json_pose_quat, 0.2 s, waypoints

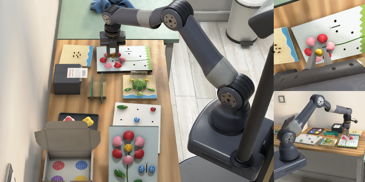R 656 -62 857, 1 -2 -100, -81 -59 0, 26. Camera -189 1253 2230, 33 -61 -72, -86 -51 4
{"arm": {"position": [0.656, -0.062, 0.857], "rotation": [0.007, 0.891, -0.454, 0.009], "gripper": 0.026}}

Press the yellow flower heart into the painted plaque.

{"arm": {"position": [0.655, -0.061, 0.836], "rotation": [0.006, 0.891, -0.454, 0.012], "gripper": 0.016}}
